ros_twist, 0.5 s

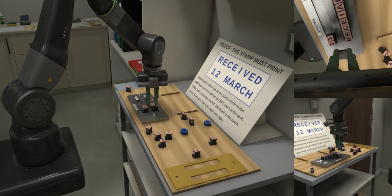R 488 72 81, 1 -1 -100, 95 -30 1, 17. Base. Camera 108 -727 554, 36 81 -46, 91 -41 0

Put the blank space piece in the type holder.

twist: {linear: {x: -0.032, y: 0.106, z: -0.009}, angular: {x: 0.00, y: 0.01, z: 0.35}}
gripper: {position: 0.012}
cmd_vel: {linear: {x: 0.000, y: 0.000}, angular: {z: 0.000}}
